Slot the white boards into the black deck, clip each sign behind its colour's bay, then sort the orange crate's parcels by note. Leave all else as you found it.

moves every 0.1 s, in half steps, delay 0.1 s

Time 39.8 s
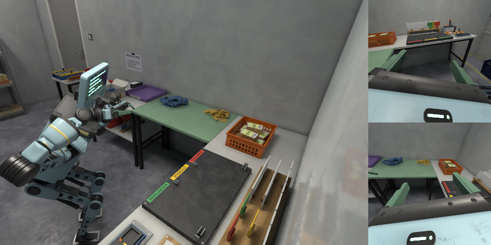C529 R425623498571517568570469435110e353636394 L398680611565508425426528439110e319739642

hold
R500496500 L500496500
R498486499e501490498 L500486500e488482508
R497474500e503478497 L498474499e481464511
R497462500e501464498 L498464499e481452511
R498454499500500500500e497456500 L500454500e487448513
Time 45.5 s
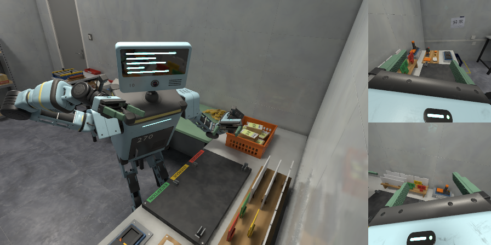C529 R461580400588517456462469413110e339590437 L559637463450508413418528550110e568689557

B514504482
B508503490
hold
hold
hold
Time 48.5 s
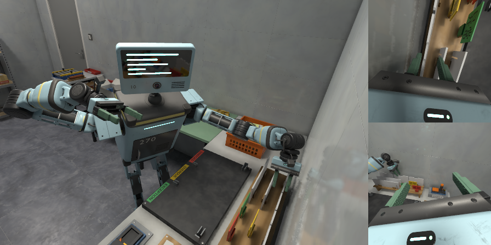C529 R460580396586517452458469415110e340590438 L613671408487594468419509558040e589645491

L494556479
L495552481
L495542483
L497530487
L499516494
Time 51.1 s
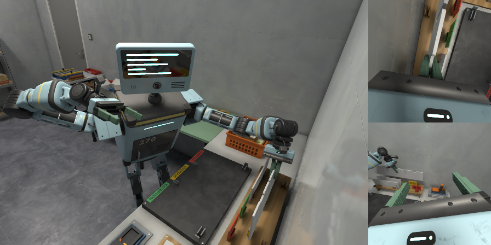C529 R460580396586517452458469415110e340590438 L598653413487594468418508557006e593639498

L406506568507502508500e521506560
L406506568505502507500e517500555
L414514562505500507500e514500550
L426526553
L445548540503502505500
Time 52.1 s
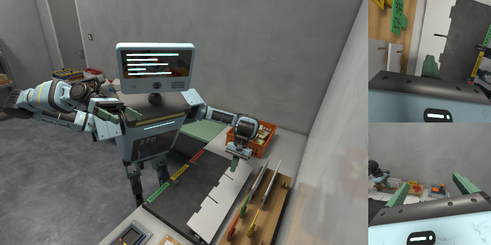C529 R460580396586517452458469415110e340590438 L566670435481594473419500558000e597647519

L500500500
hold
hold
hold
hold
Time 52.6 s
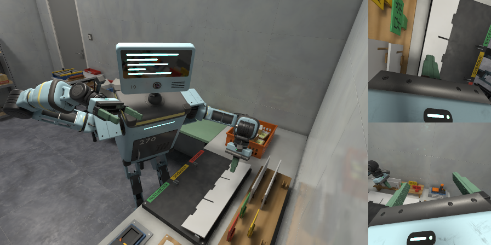C529 R460580396586517452458469415110e340590438 L566670435481594473419500558000e597647519

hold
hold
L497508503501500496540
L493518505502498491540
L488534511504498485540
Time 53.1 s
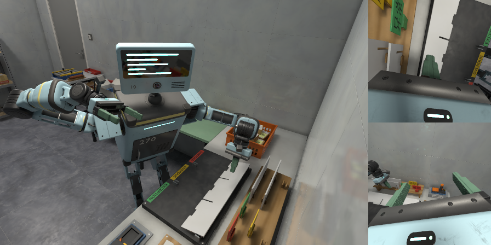C529 R460580396586517452458468415110e340590438 L566671436483595473419502558007e597647518

L486548514505498478540
L483554517504498475540
L482556519506496474540
L482556519507496475540
L482558519507496475538
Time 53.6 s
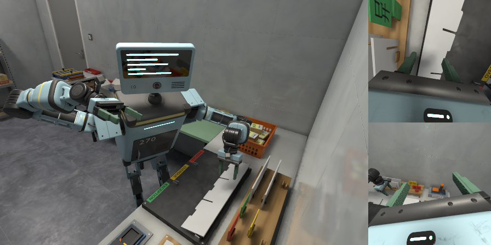C529 R460579396586517452458468415110e340590439 L562684440503597478419516556079e596651516

L482556519506496474500
L485550519504498475500
L489536514504498483500
L494522508503498490500
hold
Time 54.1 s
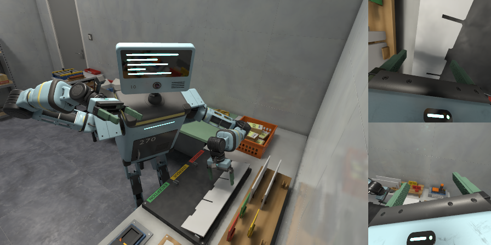C529 R460580396586517452458469415110e340590438 L558696444523596483422529555110e594656512

L499504502501500498500
hold
hold
L503508497502500504500
L508520493505500507500
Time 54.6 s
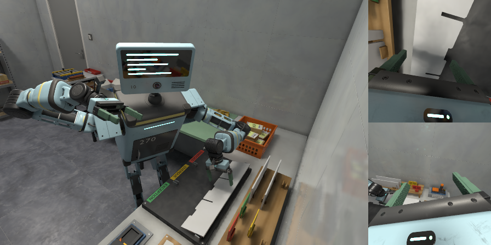C529 R460580396586517452458468415110e340590439 L558698445525596483422530555110e593657512

L512532492507500511500
L513538490510500513500
L513536490508500512500
L509534492505500507500
L505526497
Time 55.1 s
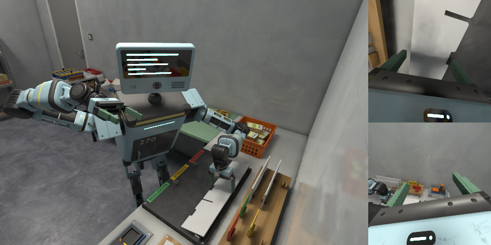C529 R460580396586517452458469415110e340590438 L561706442515598490420518557110e593660513

L500518500
L496512505
L493508505
L496504502498500499500
L500502500497502497500
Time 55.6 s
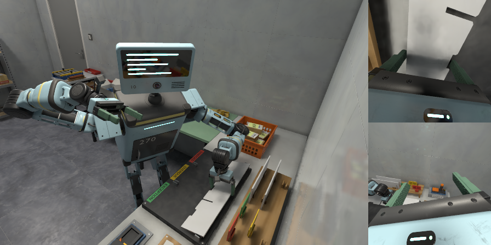C529 R460579396586517452458468415110e340590439 L560710443515598490420518557110e592661513

L500504500495500493500
L500504500493500489500
L501504498493500492500
L503502497495500496500
hold
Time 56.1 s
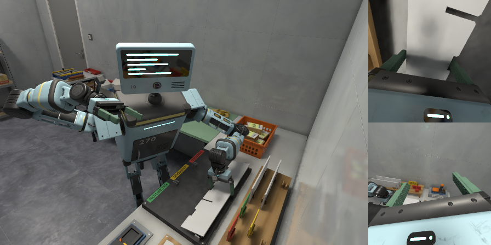C529 R460580396586517452458469415110e340590438 L561711442521597485421526556110e592662514

hold
L500500500500500500460
L500500500501500498460
L502500501500500500460
L502500501500500500490
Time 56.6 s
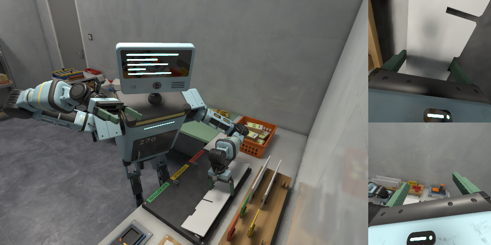C529 R460580396586517452458469415110e340590439 L561711442522596485421526556108e592662514

L500500500500500500490
L500500500500500500490
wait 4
R493534492507498498460 L497488500
R488564483514498496460 L496476502
R486560479515498494460 L494474501
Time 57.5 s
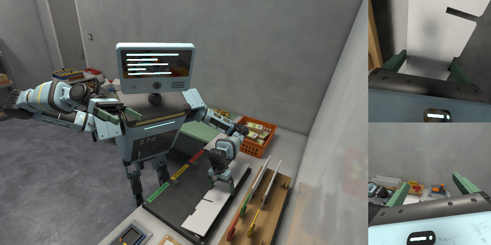C529 R459584395586518453459472413103e338596435 L561710443521597485421526556107e592661514

R488542480513498493460 L496476502
R491534482511498493460 L496480505
R491532482511500493473 L496482505
R491532482511500493500e498564470 L497482503
R492532481512500492500e500562474 L497480500
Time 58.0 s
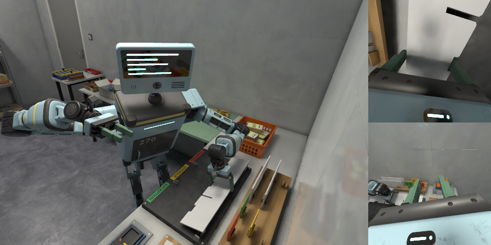C529 R456595389588517456458485410040e336613427 L559704443521597485421526556107e593659513

R501534486514494486500e497538495 L496480502503500503500
R511536493518488478500 L492478504503498505500
R515536497521484474500 L491476505503498505500
R528532507523478472500 L487478507505498509500
R555518531520468465500 L479480506508494519500
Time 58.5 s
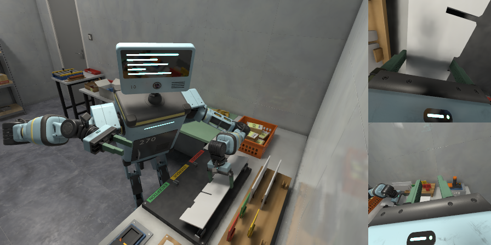C529 R459605387595505470469509405040e335619427 L557698445517598488419520556107e593657511

R577504557517460463500 L475482506511492524500
R585494576508458471500 L474486507513492528500
R585492586498458480500e599616403 L472488509515492530500e500496497
R586502598486460489500e610592414 L472488509516490531500
R584516596476466498500 L471486507516490531500
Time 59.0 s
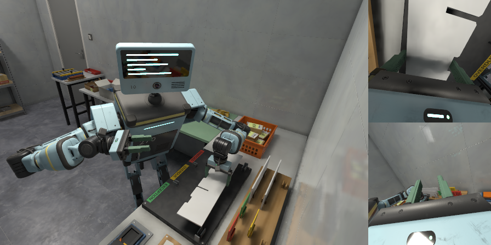C529 R479605405599483503506518402040e357646402 L551695446494600500414495550107e593657510

R585540589462470508500 L470486509515490533500
R585560576452476515500 L470486509513490531500
R578578566445480520500 L471486507515490533500
R567590557441482522500 L471484507515490533500
R555598547440482523500e567490477 L471484507515490533500
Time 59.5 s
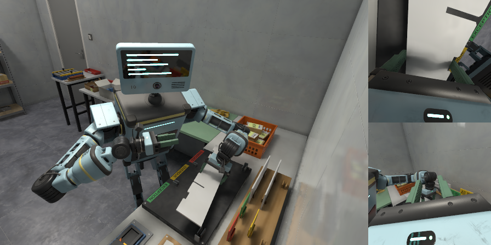C529 R501620426595502531530480407040e385655390 L542691448464593511416462539107e592660510

R544600538438482522500e559484481 L471484507515490533500
R532602534438482522500 L471484507515490533500
R523602526438482522500 L471482507516490531500
R516598521438480522500 L472482506515492530500
R510594516440478521500 L475484506511492527500
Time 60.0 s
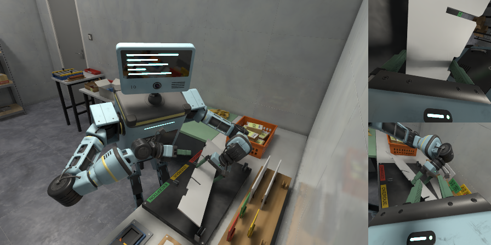C529 R511647436585540534552442437040e400651386 L535687450437576518428434523107e591664512

R504588511442478520500e545478492 L483490505508494519500
R502578507449480518500e541478494 L490492502506498512500
R500556503463484514500
R499534502478490508500 L498498499502500501500
R499514502491496505500 L500500500
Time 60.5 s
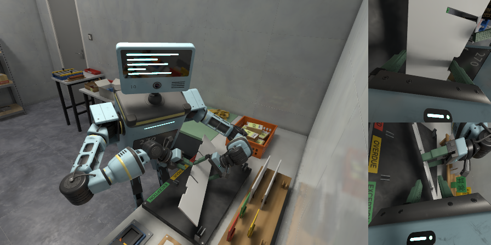C529 R512668438571566524570432479040e409648385 L531685451427565520437424517107e590665512

hold
hold
R500500500
R502502501
R507506501
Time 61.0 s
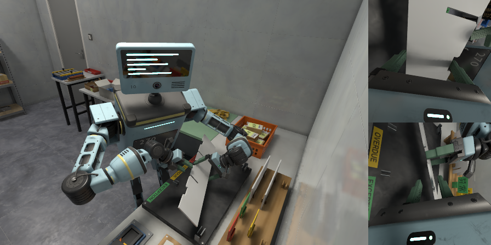C529 R512668438570567523571433480040e410648385 L531685451427566520437425517107e590665512

R516512503
R526520506499500502500
R532526508
R532526508499502502500
R529526508
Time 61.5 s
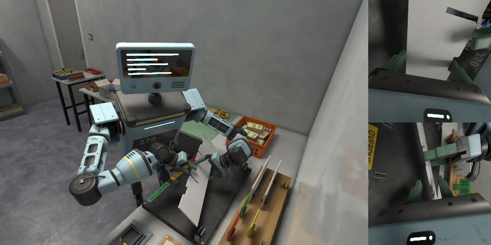C529 R519674440569568523572434480040e417651386 L531685451427566520437425517107e590665512

R527526509
R525524507
R521522506
R515516507
hold
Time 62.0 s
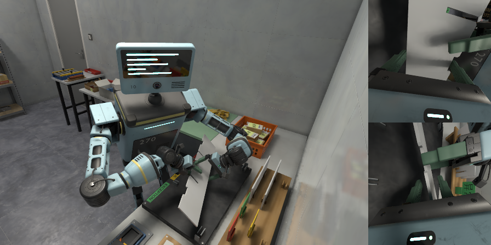C529 R525680442569568522572434479040e423655388 L531685451427566520437425517107e590665512

hold
R500500500500500500460
hold
R500500500
hold
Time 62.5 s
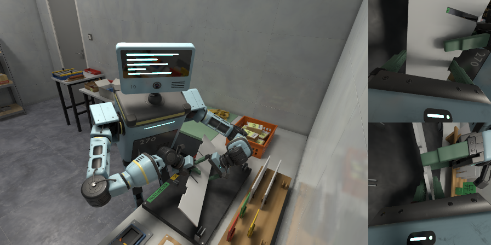C529 R526680442570568522572433479006e423655388 L531685451427566520437425517107e590665512

hold
hold
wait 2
L501500498500498500510
hold
hold
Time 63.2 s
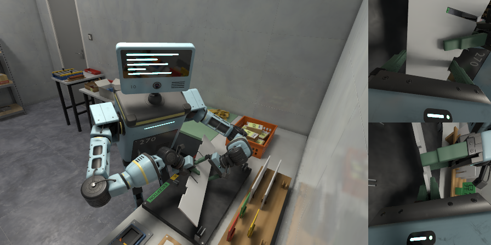C529 R525680442569569522572434480006e423655388 L531685451427565520437424517110e590666512

hold
L502498501
L508490499
L521480494
L536468490
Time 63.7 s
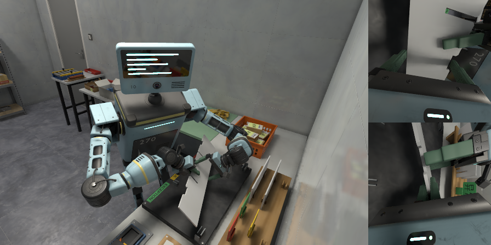C529 R525680442569569522572434480006e423655388 L534682450427565520437424517110e590664512

L550460489498502499500
L564458490491502492500
R504500498502500501500 L579460497483502486460e520456516
R522500492507504511500 L600462504471504479460e530438539
R543502486514510521500 L615464508463506473460e528438551
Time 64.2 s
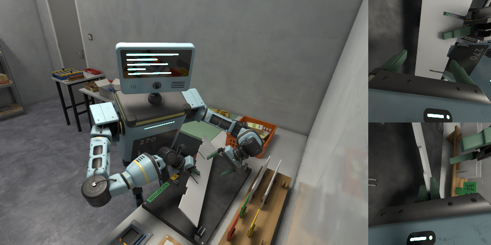C529 R527680441567571523574437478006e425654388 L553672449434574512430433527095e595654515

R559502481520514532500 L622466508461506469460
R569504476524518537500 L622464508462508467460
R573502474523520539500 L622464508465510464464
R571502475520520539500 L622462508466510462500
R567500477515520538500 L613464509469508465500
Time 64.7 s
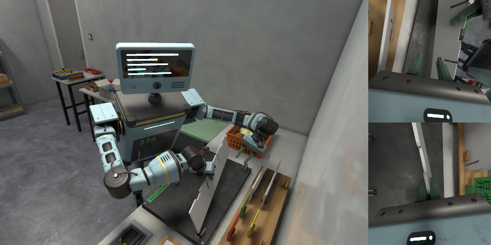C529 R545681435544585530585472456006e448647395 L586662451460591488418471550030e599643528

R563502476514522537500 L606466509471508466500
R556506478510520532500 L587472506477508471500
R546514481508516525500 L563480505484506479500
R528520487505510517500 L533490501492504488500
R511524493 L510496500
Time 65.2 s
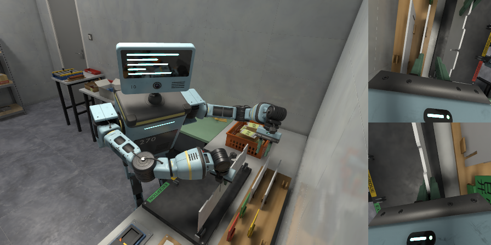C529 R558684431524591533581500442006e468641410 L606656453480594472419500558030e599639534

R501518496
hold
hold
L500500500
hold
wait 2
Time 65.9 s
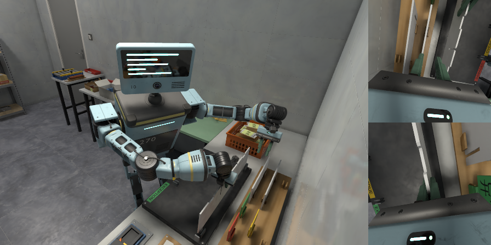C529 R559686430524592532581500441006e469642410 L606656453480594472419500558030e599639534

L500500500
R500498500
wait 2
R501504498
R504512498503500500500
R503522500
R502528501
R499530502500500500500
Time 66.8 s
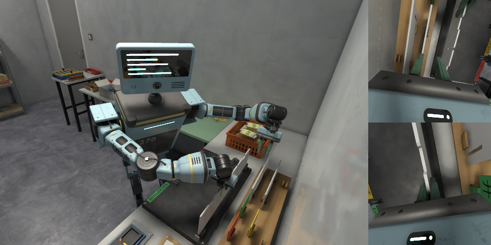C529 R559691430524591533581501441006e469644411 L606656453480594472419500558030e599639534

R500530500
R500526500
R500520500
R500510500
hold
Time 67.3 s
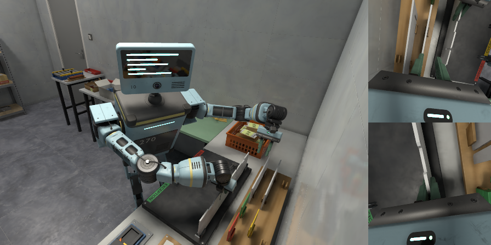C529 R559696430524591534581500441006e469647412 L606655453480594472419500558030e599639534

hold
R498504499499500502528
hold
hold
hold
R498498499 L500500500
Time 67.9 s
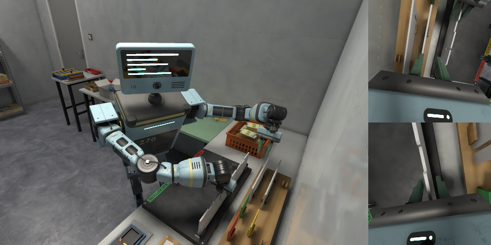C529 R559697430523591533581501441034e469647412 L606656453480594473419500558030e599639534

R497488495 L498508493
R493474489 L497518485
R487450482 L494536469
R477430474 L491552460
R462426464500502500500 L489558453
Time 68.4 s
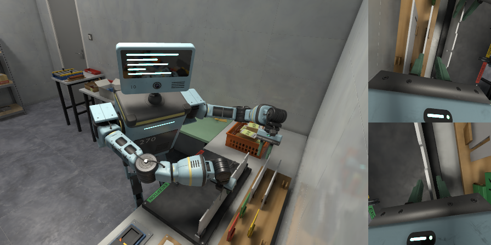C529 R557689427524591533581500441034e466642408 L605661449480594473419500558030e599642531

R443436459500504500500 L490554456
R421450454500506500500 L492540465
R405462452500508503500 L496526479
R394472450500510503500 L498512490
R391474448499510502500
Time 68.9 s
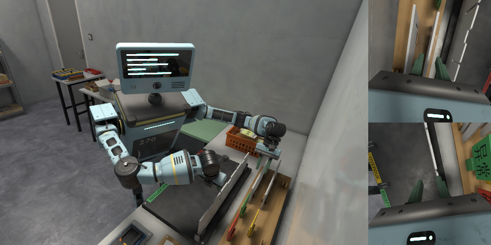C529 R537674415525592531578500437034e445638392 L604672440480594473419500558030e598646525

R391476450500508503500
R392476449500508503500
R391476448500510503500
R391476448500510503500
R391476448500510503500e392486490
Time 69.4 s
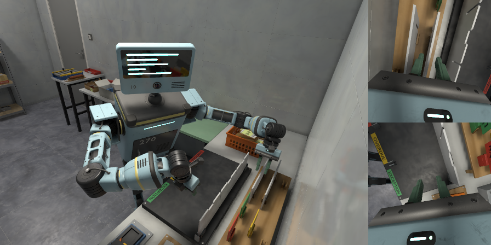C529 R508667401527592528572500430034e416637384 L604672440480594473419500558030e598646525

R391476448499510502500
R392474449499508502500
R392476449500508503500
R392474449500510503500
R391476448499510502500
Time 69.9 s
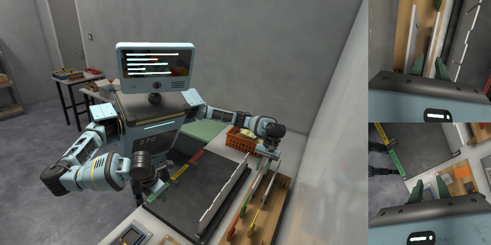C529 R479661387528593524565500424034e388634385 L604672440480594473419500558030e598646525

R392476449499508502500
R394476450500508503500
R398476451500510503500e429482530
R407478456499508502500
R431484468499506502500
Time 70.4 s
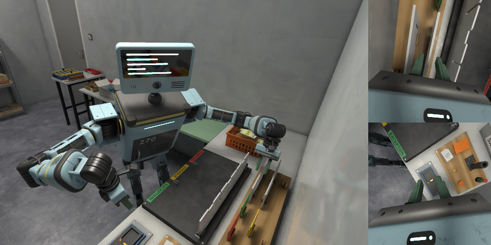C529 R450654374529593521558500419034e368631393 L604672440480594473419500558030e598646525

R459490480499504502500
R483496489
hold
hold
hold
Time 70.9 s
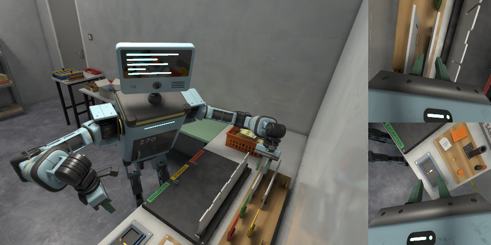C529 R442652370529594520556500417034e365630395 L604672440480594473419500558030e598646525

hold
hold
R500502503
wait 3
L497510497
L495522493
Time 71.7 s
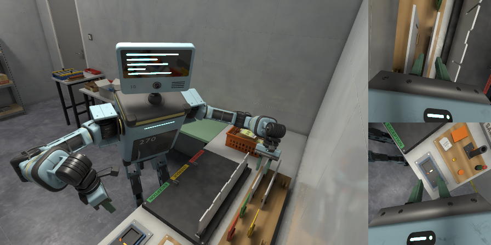C529 R442652370529594520556500417034e365630395 L604672439480594472419500558030e598646525

L490538490
L490548487
L487552484
L489550486499498502500
L492542488
